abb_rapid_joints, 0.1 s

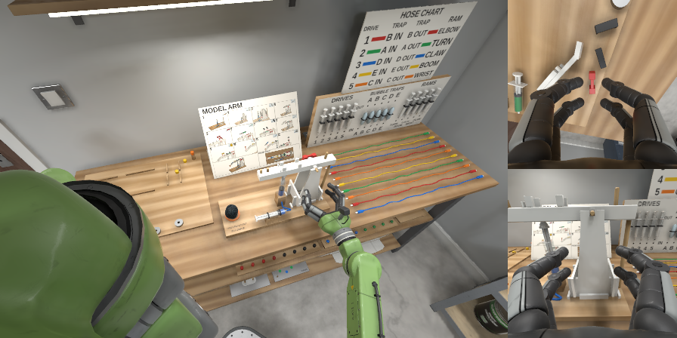R joints -14 -9 20 77 102 -37 6, 595 64 145, 70 71 0, 71 -70 0, 69, tips 19 -42 146, 18 43 147, -18 43 147, -18 -44 147. L joints 80 -12 76 37 45 -126 24, 157 628 78, 1 -1 -100, -50 -86 0, 26, tips 18 21 147, 18 -21 147, -18 -21 147, -18 21 147. Torso joints 780. Base. Head 29 49. Camera 100 40 775, 58 32 -75, 48 -88 0
T_ROB_R: MoveAbsJ [-13.7,-8.5,19.8,76.9,102.3,-36.7,5.7], vmax, fine, tool0;
T_ROB_R: g_MoveTo 68.9;
T_ROB_R: Set_thumb [18.9,-42.4,146.0];
T_ROB_R: Set_index [18.4,42.6,146.9];
T_ROB_R: Set_middle [-18.4,42.7,146.5];
T_ROB_R: Set_ring [-18.4,-43.7,147.0];
T_ROB_L: MoveAbsJ [80.2,-12.4,76.2,36.6,44.7,-125.6,23.8], vmax, fine, tool0;
T_ROB_L: g_MoveTo 26.2;
T_ROB_L: Set_thumb [18.3,20.9,146.6];
T_ROB_L: Set_index [18.4,-21.3,146.6];
T_ROB_L: Set_middle [-18.4,-20.6,146.9];
T_ROB_L: Set_ring [-18.4,21.1,146.6];
Set_torso [780.2];
Set_base [0.0,0.0,0.0];
Set_head [28.7,48.6];

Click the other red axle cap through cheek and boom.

T_ROB_R: MoveAbsJ [-13.6,-8.5,19.7,76.9,102.4,-36.7,5.7], vmax, fine, tool0;
T_ROB_R: g_MoveTo 69.0;
T_ROB_R: Set_thumb [18.9,-42.5,146.1];
T_ROB_R: Set_index [18.4,42.5,147.0];
T_ROB_R: Set_middle [-18.4,42.5,146.5];
T_ROB_R: Set_ring [-18.4,-43.5,147.0];
T_ROB_L: MoveAbsJ [80.6,-12.2,75.8,36.7,43.7,-124.6,24.5], vmax, fine, tool0;
T_ROB_L: g_MoveTo 26.1;
T_ROB_L: Set_index [18.4,-21.0,147.0];
T_ROB_L: Set_middle [-18.4,-20.3,146.8];
T_ROB_L: Set_ring [-18.4,20.6,146.5];
Set_base [0.1,0.0,0.0];
Set_head [28.8,48.6];
